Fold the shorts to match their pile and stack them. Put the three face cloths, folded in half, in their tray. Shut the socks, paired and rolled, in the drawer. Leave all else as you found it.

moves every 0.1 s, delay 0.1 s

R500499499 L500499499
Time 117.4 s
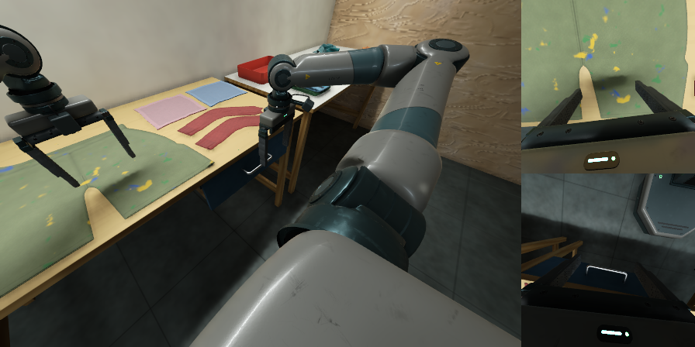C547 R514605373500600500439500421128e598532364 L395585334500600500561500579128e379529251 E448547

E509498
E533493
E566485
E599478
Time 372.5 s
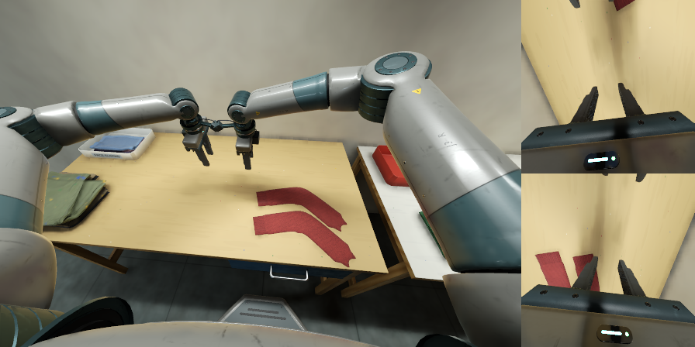C549 R489628379502598518511482598049e564535334 L445628384501598518489518402049e377554323 E505548

B492459500
B492464500
B493469499
B495474499
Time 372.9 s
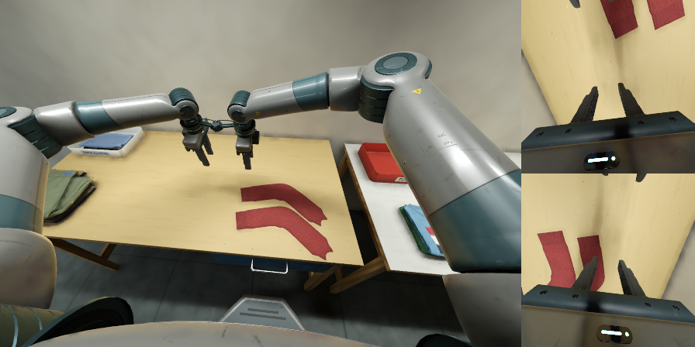C549 R489628380502598518511482598049e563535335 L445628384501598518489518402049e376554323 E505548

B496479500
B497484500
B498490500
B499496500
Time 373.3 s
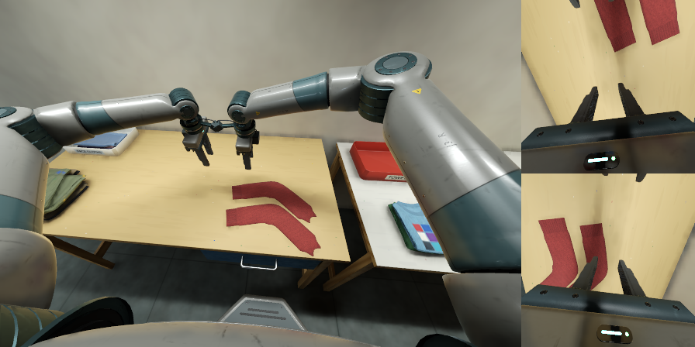C548 R489628380502598518511482598049e562535335 L445628384501598518489518402049e375554324 E505548

hold
hold
hold
hold
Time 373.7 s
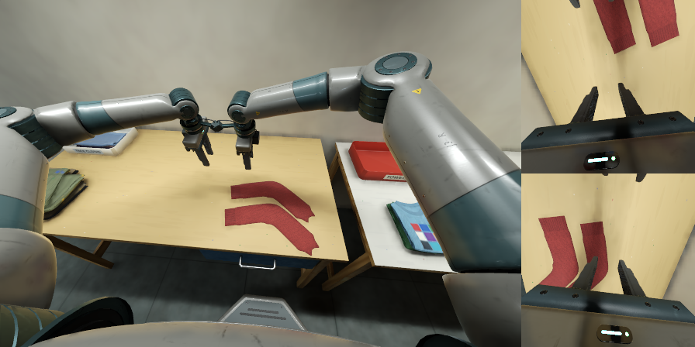C548 R489628379502598518511482598049e563535335 L445628384502598518489518402049e375554324 E505548

hold
R519504488499506501503 L512504495498498500503
R536510478497513502500 L521510491497496500500
R551515470496518502500 L530515488496494500500
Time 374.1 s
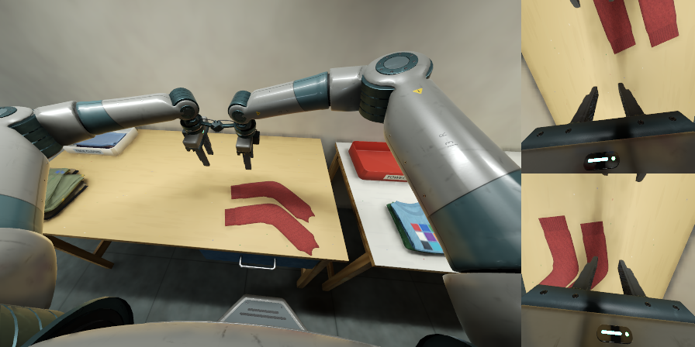C548 R492628378502598517514483598049e567535335 L447628384502599517490517402052e377555325 E505548

R556516468495520503500 L534515487495493500500
R557516467495521502500 L534515487495493500500
R555516467494521502500 L533516487495493500500
R554516467494520502500e550504488 L532516486495493500500
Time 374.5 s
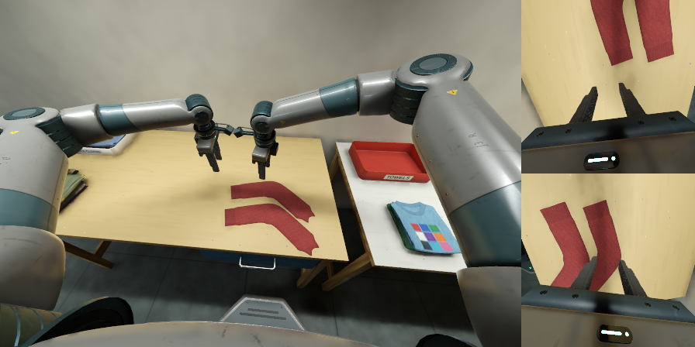C549 R509634368502599512536488593052e584536333 L457634380500599511498511401052e384558330 E505548

R555516466495520502500 L533516486495493500500
R556516466495520502500 L533515487495493500500e529508515
R556516466495521502500 L534516487495494500500
R555516467494521503500 L534516487495494500500
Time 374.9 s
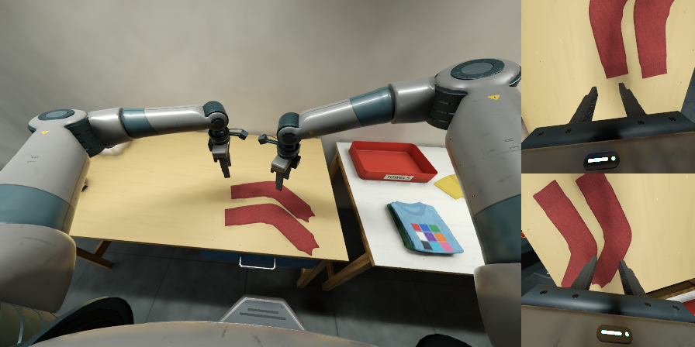C548 R527639357502600506557494582052e601537327 L468639376500600505506505400052e394561335 E505548

R552515469495519502500 L532515487495494500500
R537511477496514501500 L522510491
R520505487 L512504494
hold
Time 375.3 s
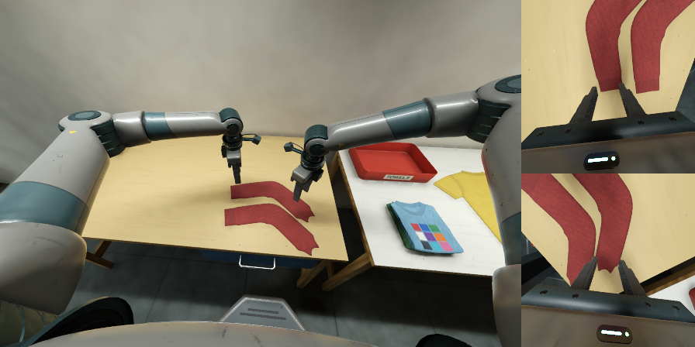C548 R542644348500600501572500569052e614540321 L477644372499600500512500401052e400564338 E505548

hold
R499499499500500500500
hold
hold
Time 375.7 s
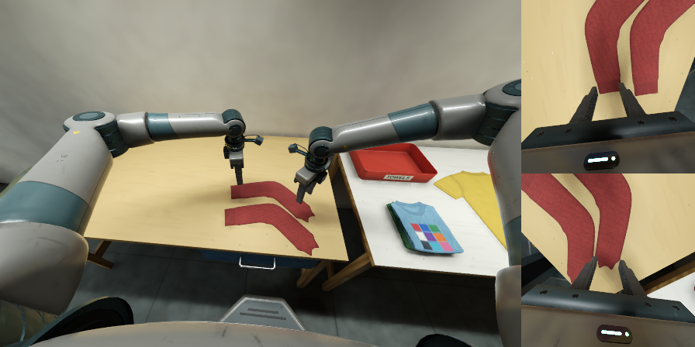C548 R543644348500600500573500568052e615540321 L478644372499600500512500401052e401564338 E505548

L500499499
L499499499
R499500499
hold
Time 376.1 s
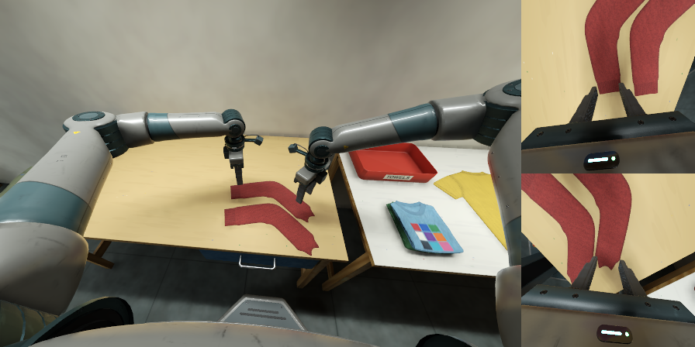C548 R543644348500600500573500568052e615540321 L477644372499600500512500401052e400564338 E505548

hold
hold
R500513499500500500497 L498513498500499500497
R500526499e495516505 L497527497
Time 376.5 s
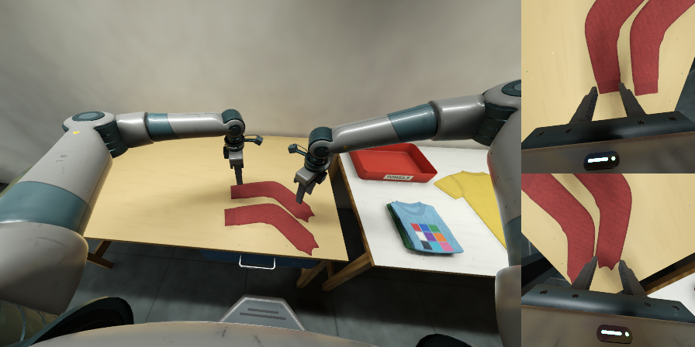C548 R543645348500600500573500568049e615541321 L477645372500600500512500401049e400565338 E505548

R501538498e494523506 L496539496
R500541499 L496541497500500499500
R500542498 L497542496
R500539498 L497540495
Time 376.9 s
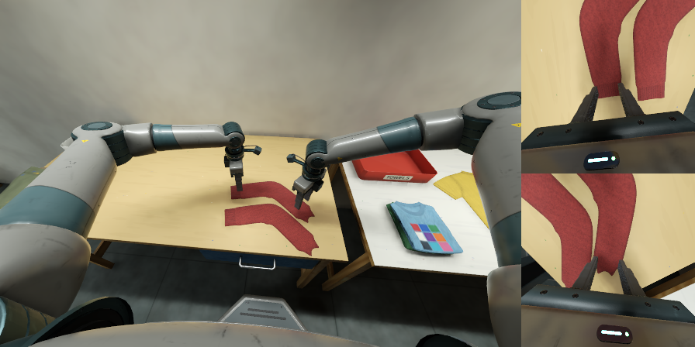C548 R543659348500600499573500568049e612549323 L476659371500600500513500401049e400573337 E505548

R501527498 L498528497
R500514499
R500504499
hold
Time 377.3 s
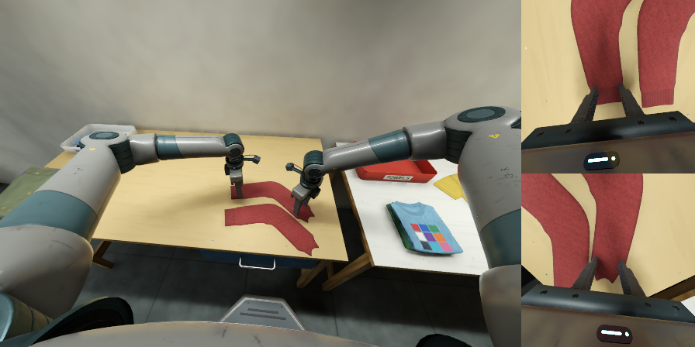C548 R543666348500600500573500568049e612554324 L475666371500600500513500401049e401577336 E505548

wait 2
R500500499 L500500499
R500501499 L500502499
R500502499 L500503499
R500502499 L500503499
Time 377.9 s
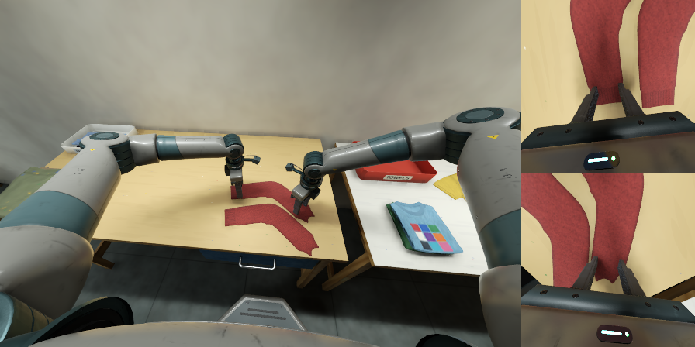C548 R543667348500600500573500568049e612555324 L475667371500600500513500401049e401578336 E505548

R500503499 L500502499
R500503499 L500502499
R500503499 L500503499
R500502499 L500503499
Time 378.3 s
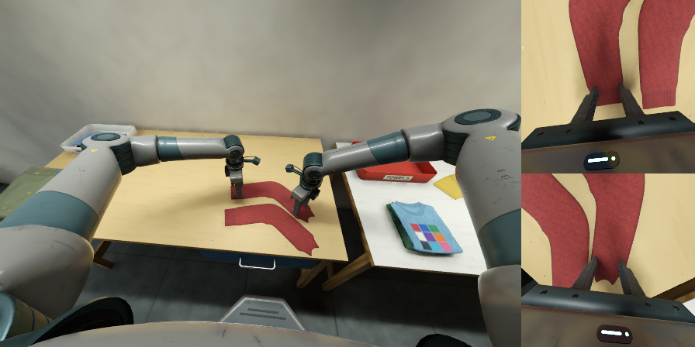C548 R543668348500600500573500568049e611555324 L475668371500600500513500401049e401578336 E505548

R500502499 L500503499
R500503499500500500496 L500503499500500500496
R500503499
R500503499500500500496 L500502499500500500497
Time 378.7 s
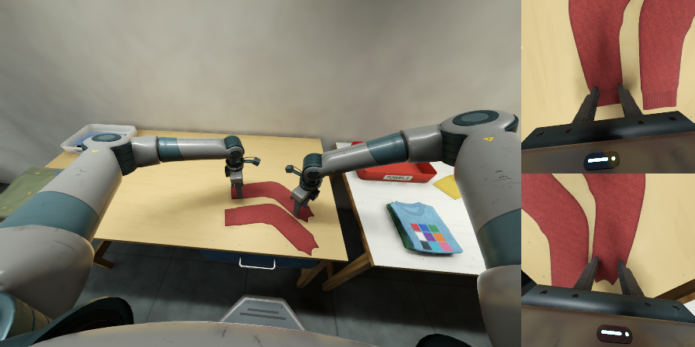C548 R543669348500600500573500568045e611556324 L475669371500600500513500401045e401579336 E505548

hold
R500502499500500500496 L500502498499500500496
hold
R500502499500500500497 L500502498500500500497
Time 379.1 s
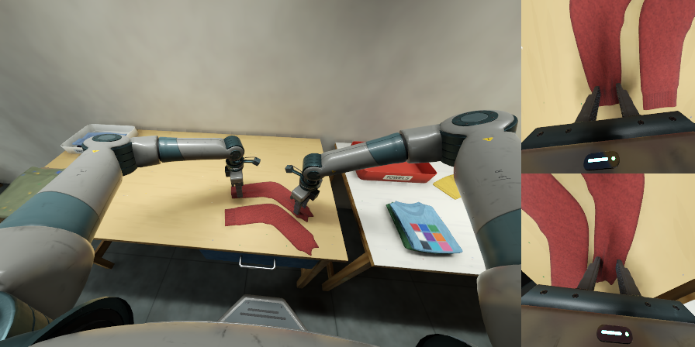C548 R543669348500600500573500568038e611556324 L475669371500600500513500401038e401579336 E505548

L500502498500500500500
R500502498500500500496 L499502498500500500496
R500501498
R500501498500500500497 L499502499499500500497
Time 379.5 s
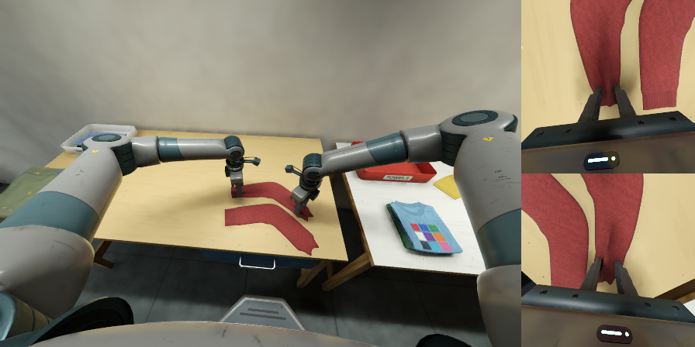C548 R543669348500600500573500569032e611556324 L475669371500600500513500401032e401579336 E505548

hold
R500502499500500500496 L500502499500500500496
hold
R500502499500500500497 L500501498500500500497
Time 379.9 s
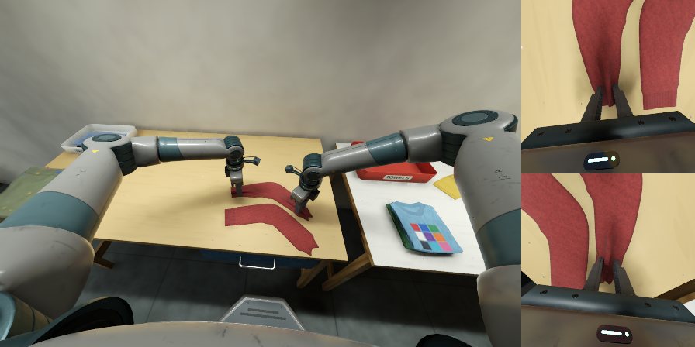C548 R543669348500600500573500569025e611556324 L475669371500600500513500401025e401579336 E505548

L500502498
R501501499500500500496 L500502498500500500496
hold
R500502498500500500496 L500502498500500500496
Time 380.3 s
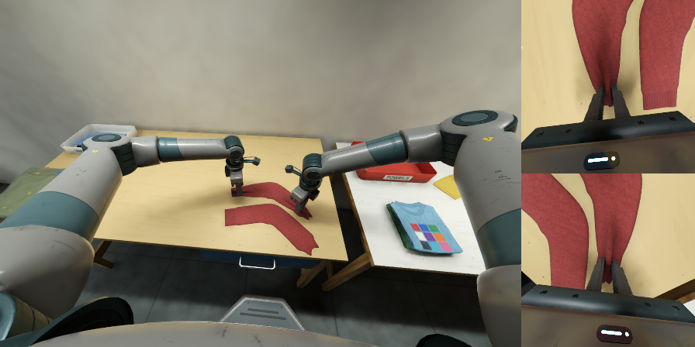C548 R543669348500600501573500569018e611556324 L475669371500600500513500401019e401579336 E505548

R500502498
R500502498500500500497 L499502499499500500496
hold
R500502499499500500497 L499502499500500500497
